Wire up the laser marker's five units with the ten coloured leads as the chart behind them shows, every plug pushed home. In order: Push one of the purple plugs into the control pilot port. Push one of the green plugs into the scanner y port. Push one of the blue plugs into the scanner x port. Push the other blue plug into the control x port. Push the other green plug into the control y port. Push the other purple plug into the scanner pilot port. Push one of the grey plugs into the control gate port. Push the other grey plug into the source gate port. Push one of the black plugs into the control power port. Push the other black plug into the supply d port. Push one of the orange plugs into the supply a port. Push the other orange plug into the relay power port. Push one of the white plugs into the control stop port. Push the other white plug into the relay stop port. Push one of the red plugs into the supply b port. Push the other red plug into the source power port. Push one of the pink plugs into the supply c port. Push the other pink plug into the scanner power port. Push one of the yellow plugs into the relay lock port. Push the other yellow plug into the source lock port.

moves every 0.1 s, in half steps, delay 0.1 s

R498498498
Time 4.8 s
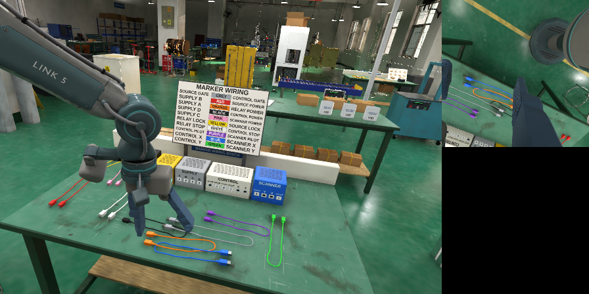C524 R468600351500600500400500499090e394487316

E510507
E536523
E569544
E597562
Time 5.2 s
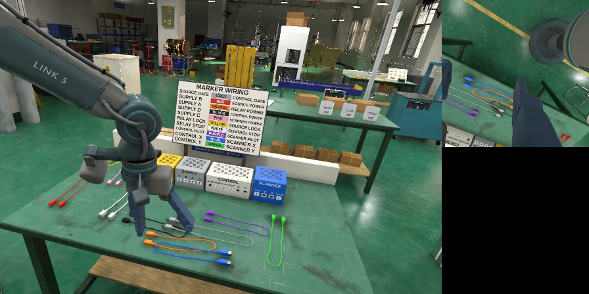C524 R468600351500600499400500499090e394487316

E609569
E599563
E570544
hold
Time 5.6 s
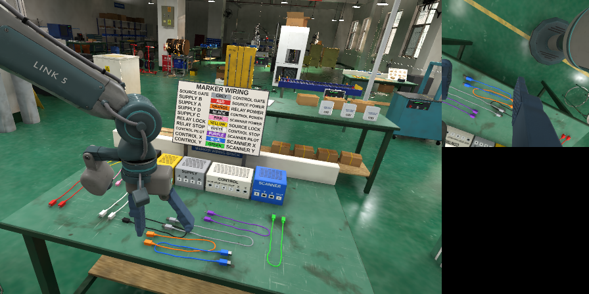C524 R468600351500600499400500499090e394487316

hold
hold
hold
hold
hold
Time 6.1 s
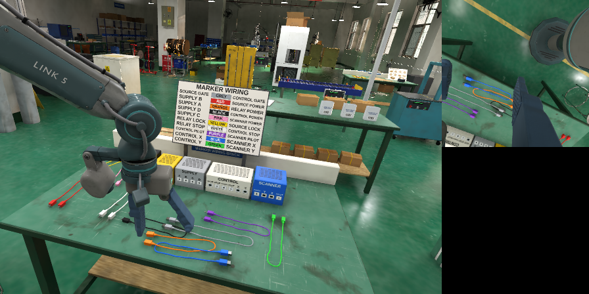C524 R468600351500600499400500499090e394487316

hold
B501497500
B504489500
B509479500
B513470500
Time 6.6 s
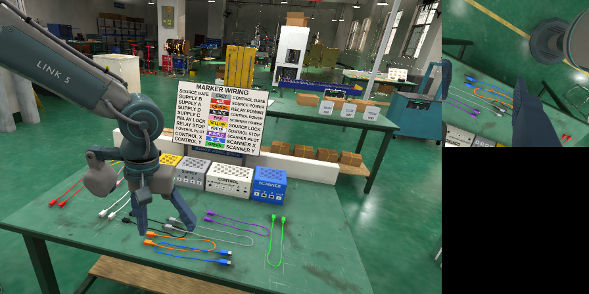C524 R472599353500600500400500499090e398487318

B517461500
B520453500
B523446500
B525441500
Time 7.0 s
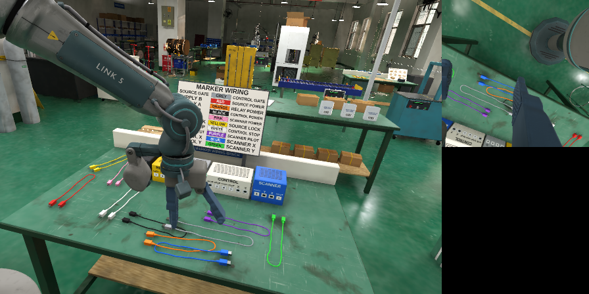C524 R491600361500600500400500499090e417487326

B526438500
B527436500
B527436499
B527437499
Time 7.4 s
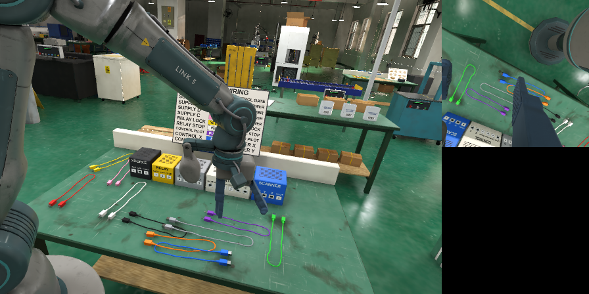C524 R518600373500600499400500499090e443487338

B525440500
B523445500
B521451500
B518459500
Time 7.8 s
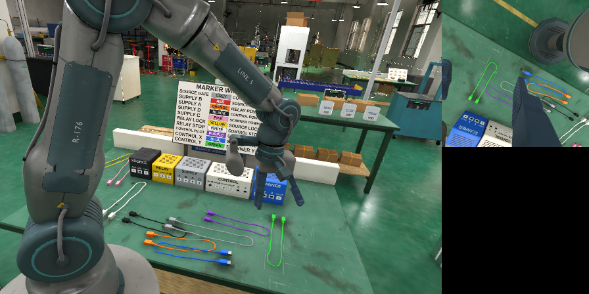C524 R541600383500600499400500499090e466487347

B514468500
B510477500
B505487500
hold
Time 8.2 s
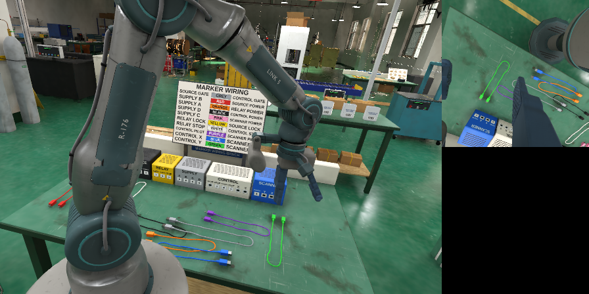C524 R552600387500600499400500499090e476486352

hold
hold
hold
hold
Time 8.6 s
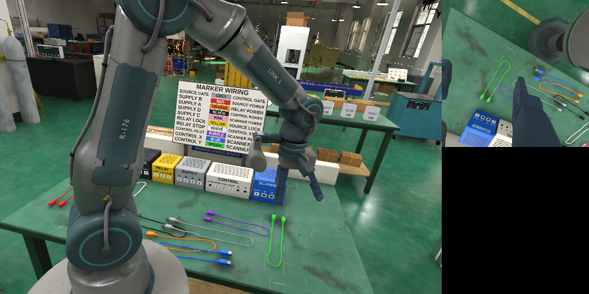C524 R552600387500600499400500499090e477487352

R498504498
R496514496e500516500
R496526498e500532500
R498538498e500542500
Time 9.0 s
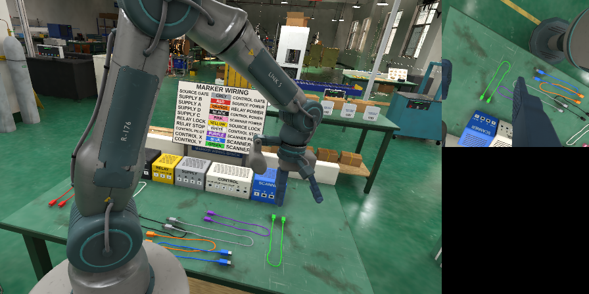C524 R551603387500600499400500499090e477490352

R498546498e504544502
R498550498e506546502
R498546498e504544502
R498540498e502542500
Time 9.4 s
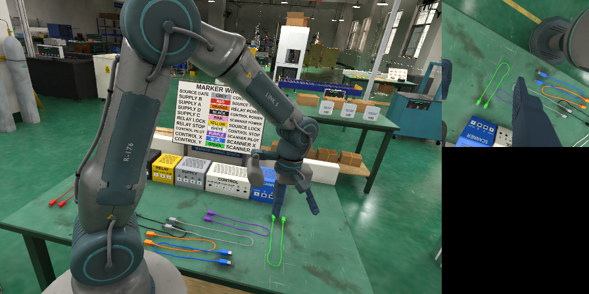C524 R551614387500600499400500499090e478499352

R498538498e502542500
R498540498e502542500
R498538498e500542500
R498538498e500542500
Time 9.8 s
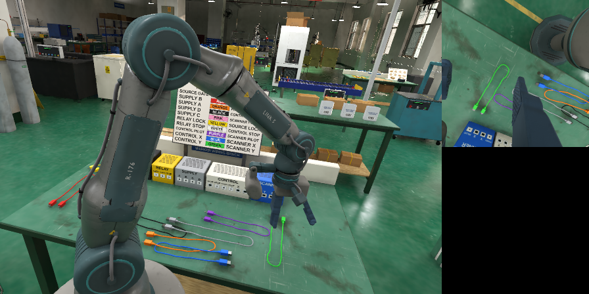C524 R551622387500600499400500499090e478508352

R498536498e500542500
R498538498e500542500
R498538498e500542500
R498540498e502544500
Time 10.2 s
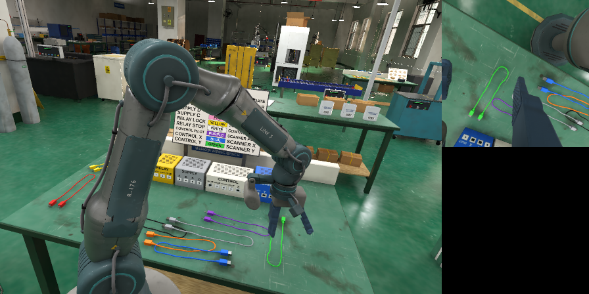C524 R551631387500600499400500499090e478517352

R498540498e502544500
R498538498e500544500
R498530498e496542498
R498518498e496530498
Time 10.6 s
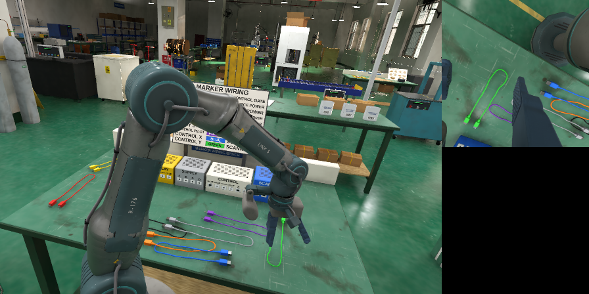C524 R551639387500600499400500499090e477526352

hold
hold
hold
hold
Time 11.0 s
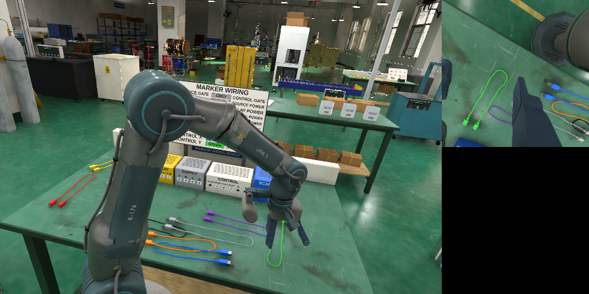C524 R551640387500600499400500499090e477527352

hold
R486500516500494502460
R472502538500486502460
R455504565500474506460
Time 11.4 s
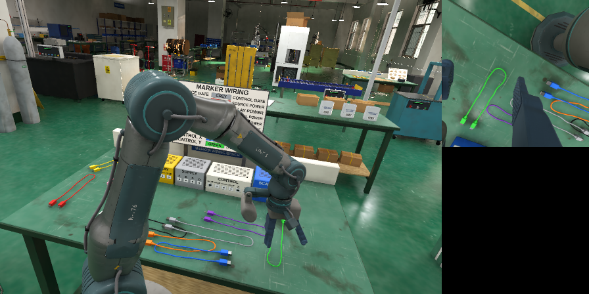C524 R549641391499600499400499494069e477527353

R442506581500462508460
R436508590499452510473
R432508591498444512500
R433508591496440513500
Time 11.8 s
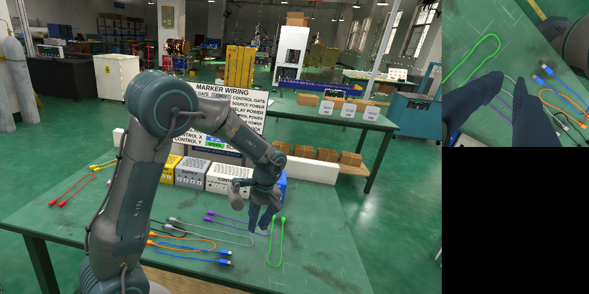C524 R535643412492600495410491457021e477529360

R433506592495438513500
R435506590493436512500
R435506589492436512500
R436508590491440511500
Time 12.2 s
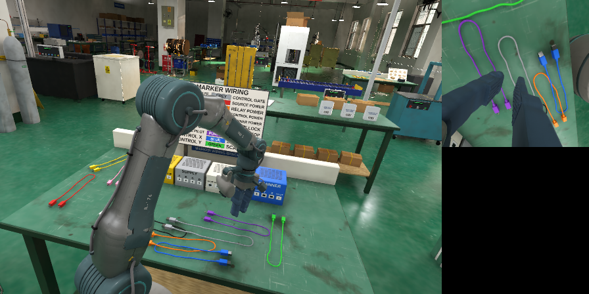C524 R523644429489598485435482426021e479533373

R435510592491444508500
R437520589493450508500
R442530582494458506500
R459538558495472504500
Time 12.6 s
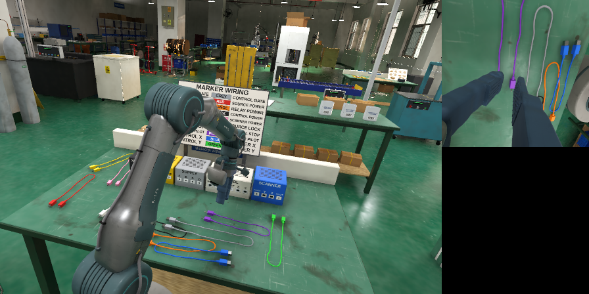C524 R510649448491596475467473409021e478540390

R477538533498486501500
R491524512
R494508502
R497498499503500501500
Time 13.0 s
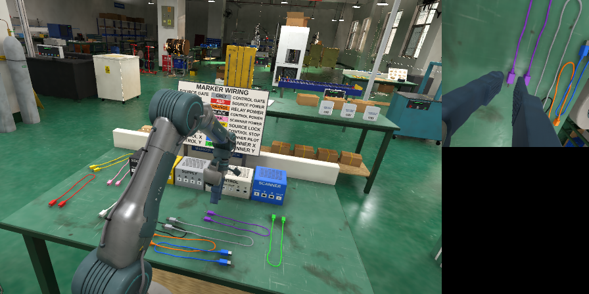C524 R507655453493596473473472408021e478543395

hold
hold
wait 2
R499496496
hold
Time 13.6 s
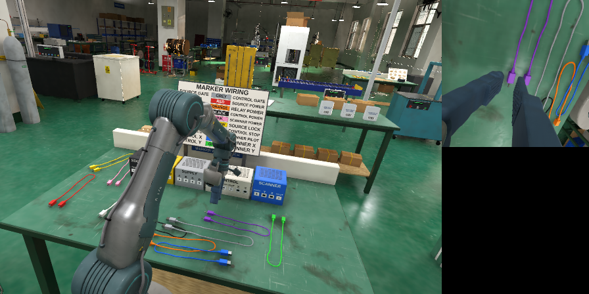C524 R507655453492596474473473408021e478543395

R497496497
hold
hold
hold
R496516482500498500500
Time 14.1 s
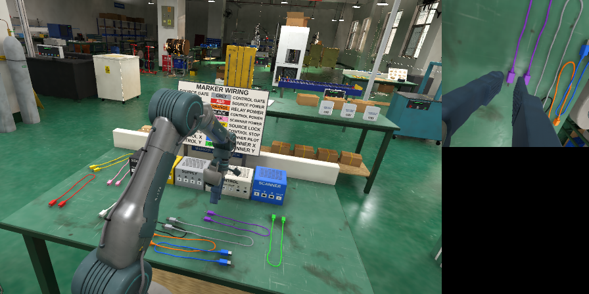C524 R507654452492596474473473408021e478543395

R494536470500496500500
R493546473
R495542485
R498534494
